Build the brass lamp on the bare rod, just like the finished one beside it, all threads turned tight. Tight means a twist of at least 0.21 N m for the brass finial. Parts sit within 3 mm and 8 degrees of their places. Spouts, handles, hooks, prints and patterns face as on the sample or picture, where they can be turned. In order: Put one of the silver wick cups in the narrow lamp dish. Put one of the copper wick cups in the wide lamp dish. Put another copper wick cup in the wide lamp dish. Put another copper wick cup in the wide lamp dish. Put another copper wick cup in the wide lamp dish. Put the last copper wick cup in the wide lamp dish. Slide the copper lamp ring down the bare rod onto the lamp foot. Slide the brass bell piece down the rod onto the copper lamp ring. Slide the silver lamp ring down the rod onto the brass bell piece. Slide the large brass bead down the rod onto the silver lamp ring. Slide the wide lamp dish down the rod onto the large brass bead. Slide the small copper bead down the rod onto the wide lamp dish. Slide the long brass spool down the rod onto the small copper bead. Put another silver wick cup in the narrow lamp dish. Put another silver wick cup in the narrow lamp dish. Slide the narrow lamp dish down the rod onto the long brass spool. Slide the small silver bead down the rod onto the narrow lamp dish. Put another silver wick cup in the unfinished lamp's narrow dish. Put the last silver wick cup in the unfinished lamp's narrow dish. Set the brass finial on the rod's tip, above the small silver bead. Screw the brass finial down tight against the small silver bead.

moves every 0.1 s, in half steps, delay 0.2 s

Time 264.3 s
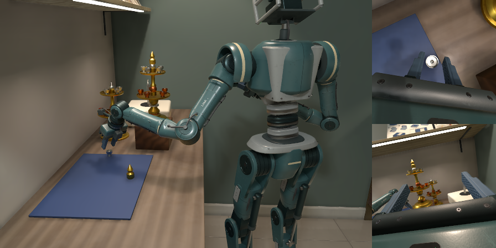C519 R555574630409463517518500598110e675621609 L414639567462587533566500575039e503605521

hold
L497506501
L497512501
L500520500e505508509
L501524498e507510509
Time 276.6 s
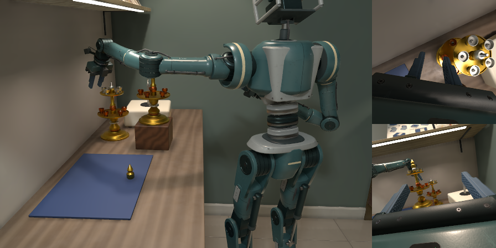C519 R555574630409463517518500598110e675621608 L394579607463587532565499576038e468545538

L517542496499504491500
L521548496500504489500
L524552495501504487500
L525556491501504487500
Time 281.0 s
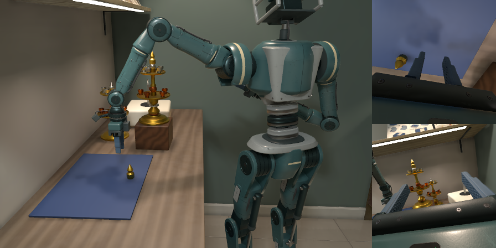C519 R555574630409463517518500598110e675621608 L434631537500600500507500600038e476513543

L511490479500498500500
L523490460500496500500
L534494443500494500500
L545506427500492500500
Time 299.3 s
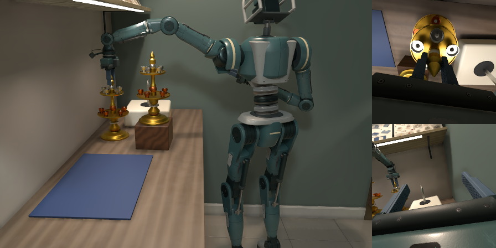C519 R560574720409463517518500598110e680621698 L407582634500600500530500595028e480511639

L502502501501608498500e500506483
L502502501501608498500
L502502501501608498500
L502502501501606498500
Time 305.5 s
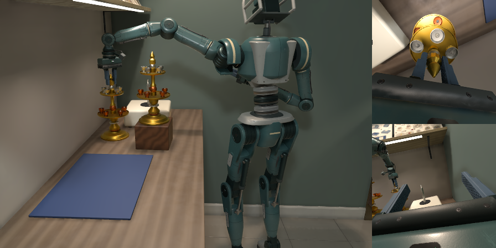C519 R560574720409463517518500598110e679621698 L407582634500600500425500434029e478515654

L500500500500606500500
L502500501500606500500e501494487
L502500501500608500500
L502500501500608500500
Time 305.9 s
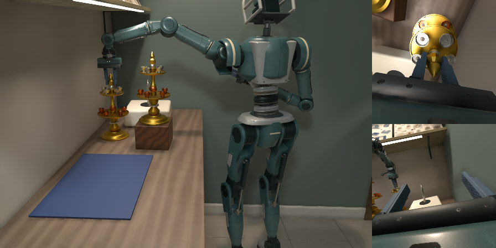C519 R560574720409463517518500598110e679621698 L407582634500600500400500508029e479513649

L502500501501606498500
L502500501501606498500
L502500501500608500500
L502500501500608500500
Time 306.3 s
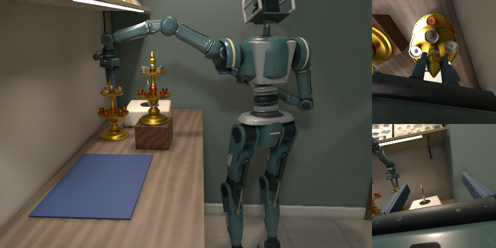C519 R560574720409463517518500598110e679621698 L407582634500600500436500577029e479512645

L502500501501608498500e501502481
L502500501501606498500
L502500501500606500500
L503500499500608500500
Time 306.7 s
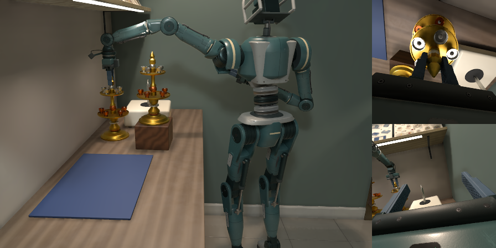C519 R560574720409463517518500598110e679621698 L406582634500600500510500599029e480511640

L503500499500608500500
L503500499501608498500e501504481
L503500499501606498500
L503500499501606498500
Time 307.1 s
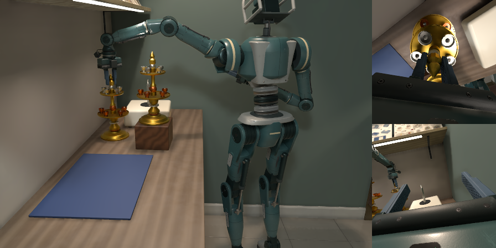C519 R560574720409463517518500598110e679621698 L407582635500600500578500562029e480512635

L503500499501608498500
L501500498501608498500
L501500498501606498500
L501500498501606498500e500510485
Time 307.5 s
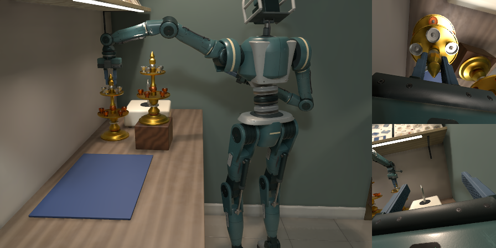C519 R560574720409463517518500598110e680621698 L407582635500600499599500487029e480513631

L501502498500608500500
L501502498500608500500
L500502500501600498500
L500502500501562498500
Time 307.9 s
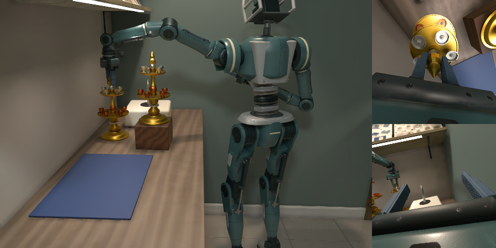C519 R560574720409463517518500598110e680621698 L407582634500600500560500420029e480515627

L500500500500524500500
L500500500500504500500
hold
L500500500500498500510
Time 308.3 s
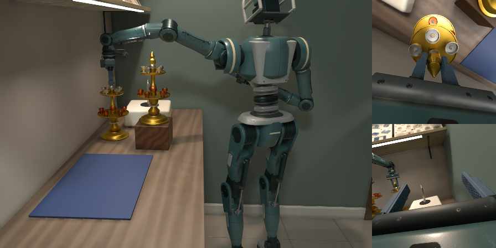C519 R560574720409463517518500598110e680621698 L407582634500600500526500403029e480517624

L500500500500500500509
hold
hold
L500500500500492500500
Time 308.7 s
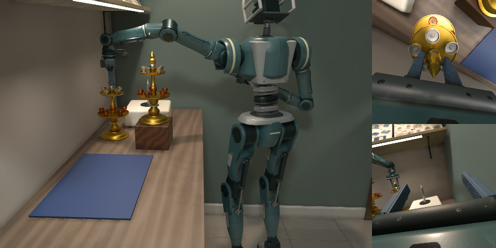C519 R560574720409463517518500598110e680621698 L407582634500600500526500403038e480517624

L500500500500454500500
L500500500500416500500e501490518
L500500500500398500500
L500500500500394500500
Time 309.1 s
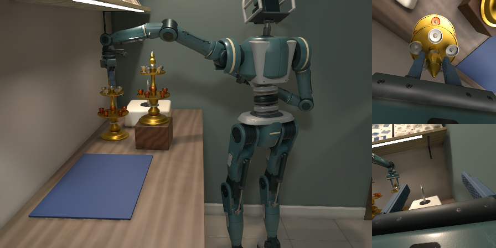C519 R560574720409463517518500598110e680621698 L407582634501600500547500412038e480516625

L500500500500392500500
L500500500500392500500
L500500500500392500500e499488523
L500500500500392500500
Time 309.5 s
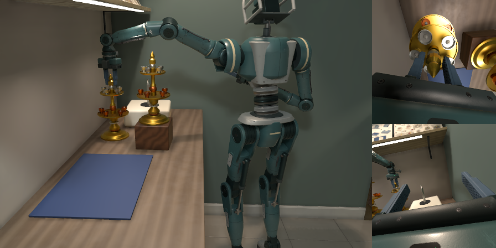C519 R560574720409463517518500598110e679621698 L407582634501600500598499481038e480514629

L500500500500394500500
L500500500500394500500
L500500500498392499500
L500500500498392499500
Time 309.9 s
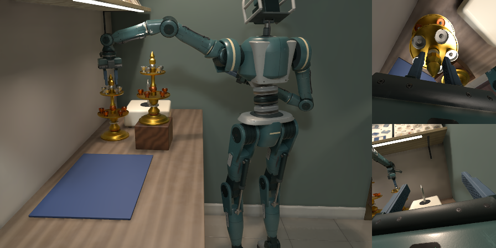C519 R560574720409463517518500598110e679621698 L407582634501600500588499548038e480512633

L498500499500394500500e499498528
L498498499499394502500
L500498500500392500500
L502500501500392500500
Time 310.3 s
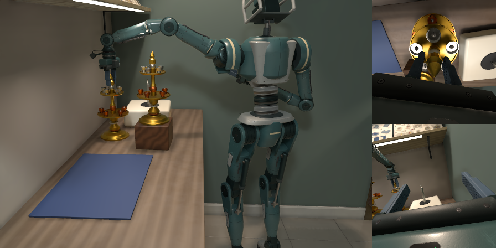C519 R560574720409463517518500598110e679621698 L407582634501600500526500596038e480512638

L500500500500394500500
L500500500500394500500
L500500500500392500500
L500500500498392499500e495508528
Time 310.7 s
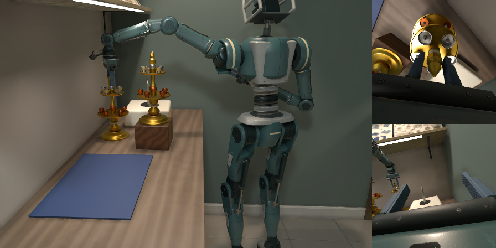C519 R560574720409463517518500598110e679621698 L407582634500600500441500581038e480511644

L500500500498394499500
L499500502500394500500
L500500500500392500500
L501500498500392500500
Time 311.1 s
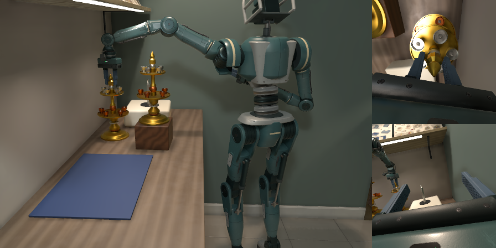C519 R560574720409463517518500598110e679621698 L407582635500600500401501514038e479513649

L500500500500394500500e497510523
L500500500500394500500
L500500500500394500500
L500500500500400500500
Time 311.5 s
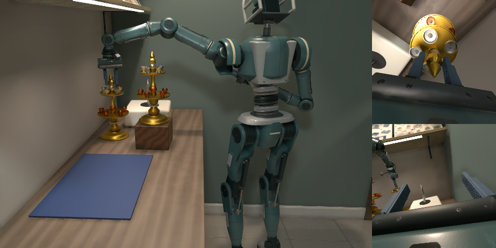C519 R560574720409463517518500598110e679621698 L407582634501600500415500447038e478514652

L500500500500436500500
hold
hold
L500502500500500500478
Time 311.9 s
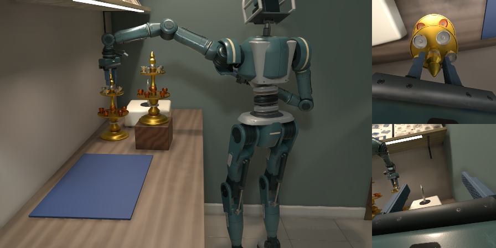C519 R560574720409463517518500598110e679621698 L407582634501600500458500409038e478516655

hold
hold
hold
L500500500500508500500
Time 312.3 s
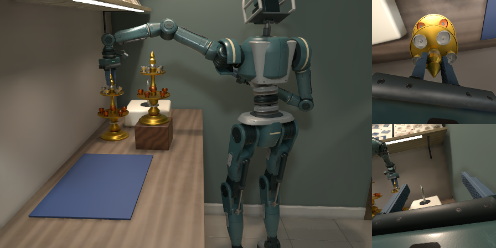C519 R560574720409463517518500598110e679621698 L407583634500600500458500409029e478516655

L500500500500544500500e499498497
L500500500500584500500
L500500500500604500500
L500500500501608498500
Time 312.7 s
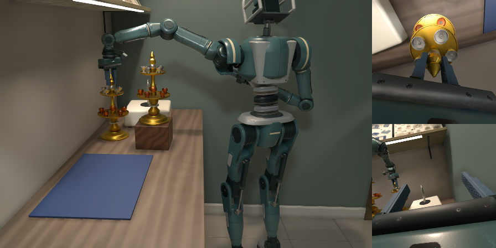C519 R560574720409463517518500598110e679621698 L407583634500600500439500421029e478516655

L500500500501608498500
L502500501500606500500e502492486
L502500501502606501500
L502500501501608498500
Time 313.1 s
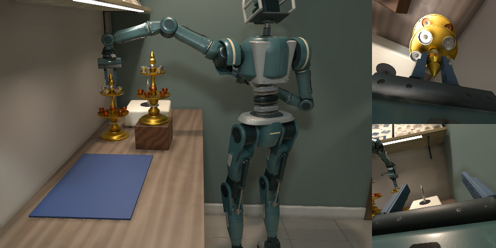C519 R560574720409463517518500598110e679621698 L407583634501600499401500488029e478513650

L502500501501608498500
L502500501500608500500
L502500501500606500500e501496481
L502500501501606498500
